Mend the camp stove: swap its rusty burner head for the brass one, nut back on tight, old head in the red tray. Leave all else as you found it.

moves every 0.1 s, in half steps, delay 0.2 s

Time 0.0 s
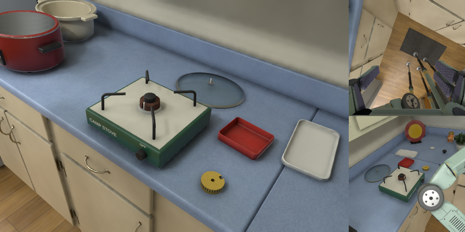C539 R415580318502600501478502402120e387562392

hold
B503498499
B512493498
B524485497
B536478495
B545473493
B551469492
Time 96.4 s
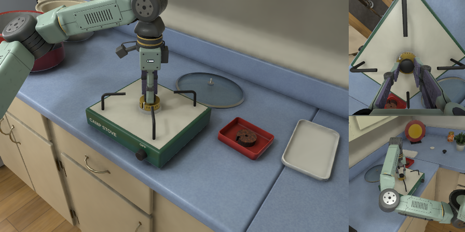C539 R488612418500600500497500600033e405583435

hold
R500500500500502500510
R499500502500500500509
R500500500500500500500
hold
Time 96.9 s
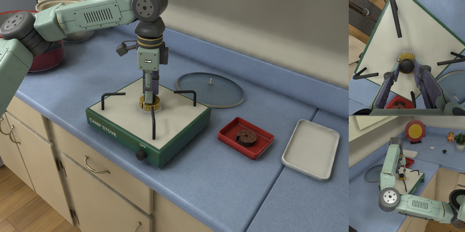C539 R488612418500600500506500600035e405580434

R500500500500494500500
R500500500500460500500
R500500500500424500500
R500500500500406500500e486466487
R500500500500402500500
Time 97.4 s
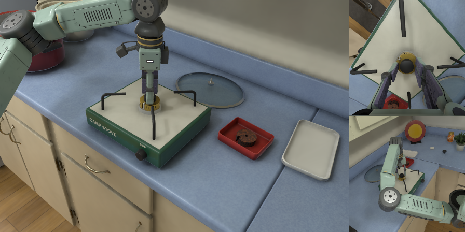C539 R488612418500600500487500599041e404580434

R500500500500402500500
R500500500501400498500
R500500500500402500500e495492497
R500498500498402499500
R502500501498402499500e499504502
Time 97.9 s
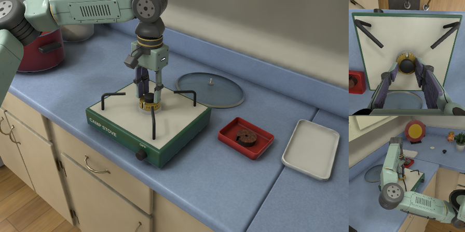C539 R488612418500600501415500552041e401571431

R499500502500402500500e498500499
R500500500500404500500e503508504
R500500500500400500500
R501500498500402500500e500500500
R498500499500408500500e501504503
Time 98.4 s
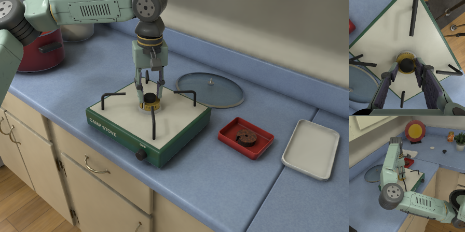C539 R488612418500600500406500467041e401571431

R500500500500442500500
R499500502500478500500
R500500500500496500500
R500500500500500500460
hold
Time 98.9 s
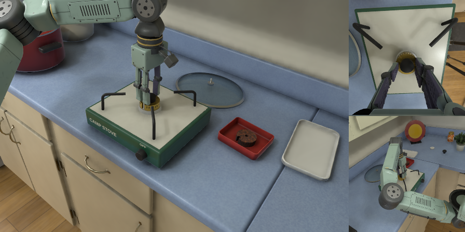C539 R488612418500600500436500423041e401571431

hold
hold
hold
hold
hold
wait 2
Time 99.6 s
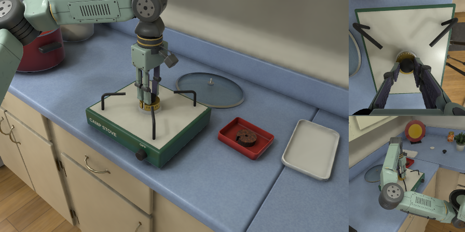C539 R488612418500600500436500423033e401571431

hold
R500500500500506500500
R500500500500532500500
R500500500500560500500
R497500501500576500500
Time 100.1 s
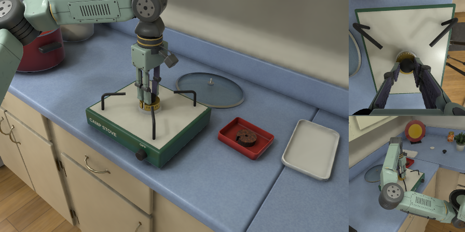C539 R488612418500600500435500424032e401571431

R496500503502584501500
R499500502500584500500
R498500499500578500500
R497500501500550500500
hold
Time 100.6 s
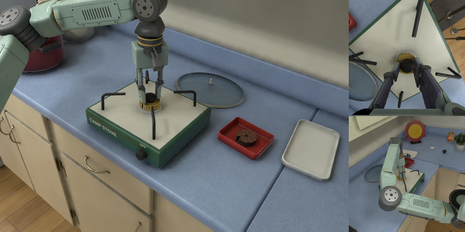C539 R488612418501600500403501476033e403577433

R499500502501504503500
hold
hold
R499500502501522503500
R499500502502544501500e501498498
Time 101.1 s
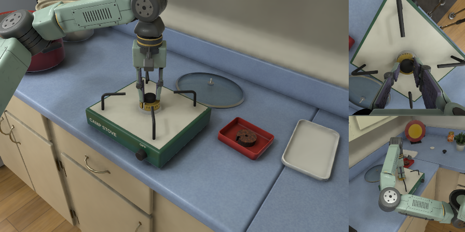C539 R488612418501600500400501498032e404579434

R499500502500556500500e495488496
R499500502500554500500
R499500502500536500500
hold
hold
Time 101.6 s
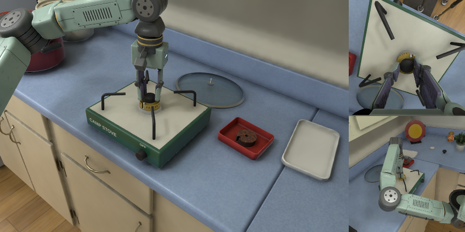C539 R488612418500600500405500531033e404579434

R497500501500504500514
hold
hold
hold
hold
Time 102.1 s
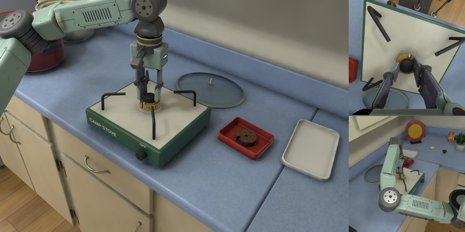C539 R488612418501600500407501537037e404579434

hold
R501496498500500500524
R501478498
R499454497
R486438491509500491500
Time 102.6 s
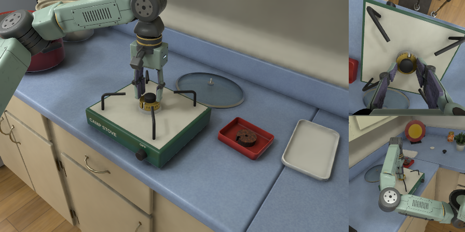C539 R488611418500600500407501537047e404579434

R475432484516498479531
R460434472519498474500
R453446467516500475500
R460464472514502480500
R468474478511500485500
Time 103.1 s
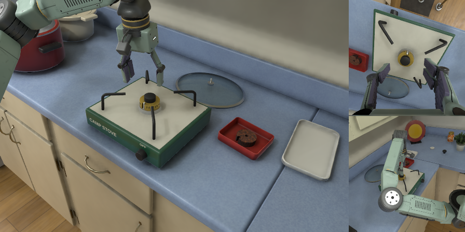C539 R483596414513599509407508537085e396572432

R484488488506500492500
hold
hold
hold
hold
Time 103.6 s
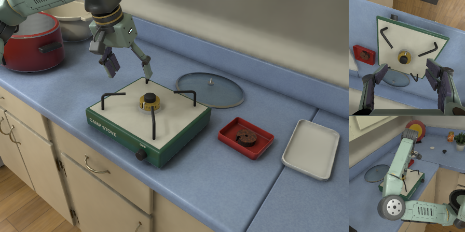C539 R476590410525595518409516539090e386571431

hold
R500500500
hold
hold
hold
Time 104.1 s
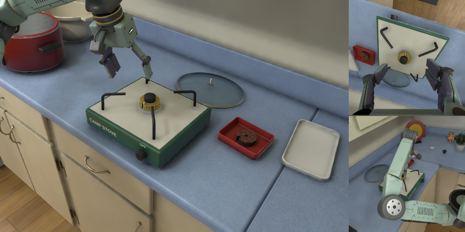C539 R476591410524595517409516539090e386571431

hold
hold
hold
hold
hold
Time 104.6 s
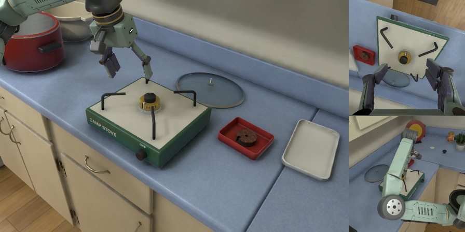C539 R476590410524595517409516539090e386571431

done
